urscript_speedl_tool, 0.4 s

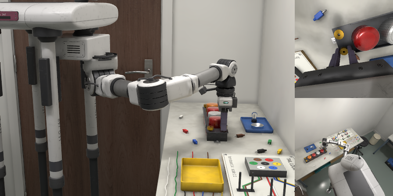R 289 473 1475, -1 100 -1, 12 1 99, 24. Base. Camera 1389, 0 24 97, 100 0 0

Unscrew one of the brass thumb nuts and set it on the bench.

speedl(in_tool([0.000, 0.000, 0.000, 0.00, 0.01, -0.88]), a=5)
rq_move(165)
set_base([0.000, 0.000, 0.000])
